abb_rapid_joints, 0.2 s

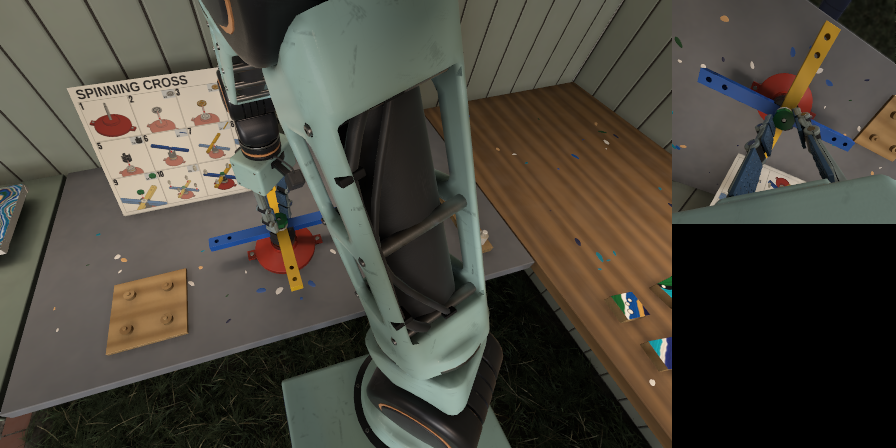R joints -42 18 -29 120 12 45 142, 414 118 122, 0 0 -100, -69 72 0, 33. Torso joints 370. Base. Camera -9 115 647, 57 -16 -81, -28 -96 0
MoveAbsJ [-42.4,18.2,-28.8,119.8,12.1,44.6,142.1], vmax, fine, tool0;
g_MoveTo 32.5;
Set_torso [369.8];
Set_base [0.0,0.0,0.0];

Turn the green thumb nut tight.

MoveAbsJ [-42.5,18.2,-29.0,119.8,12.2,44.8,143.0], vmax, fine, tool0;
g_MoveTo 42.6;
